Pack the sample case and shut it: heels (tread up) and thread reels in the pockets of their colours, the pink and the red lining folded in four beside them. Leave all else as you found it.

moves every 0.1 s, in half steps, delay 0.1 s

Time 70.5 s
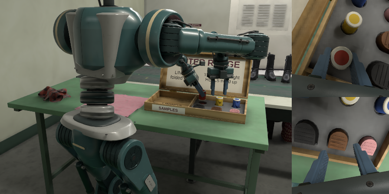C518 R587597553500600500600500507048e593531480 L577609586557581488480500402034e476534589

L504528502
L502524499
L500516500
L498510501500500500511
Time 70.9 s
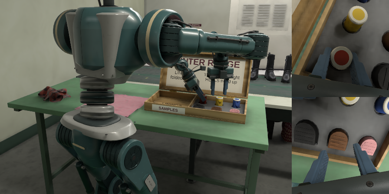C518 R587597553500600500600500507048e593531480 L577614586557581488480500402034e477539587

hold
L500504500
hold
L500498500
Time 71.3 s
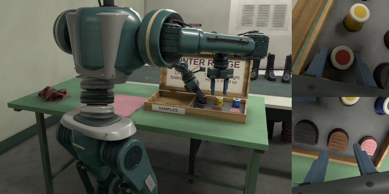C518 R587597553500600500600500507048e593531480 L577615586557581488480500402045e477540586

L500486500
L498474501
L495454503
L484438505500500500503
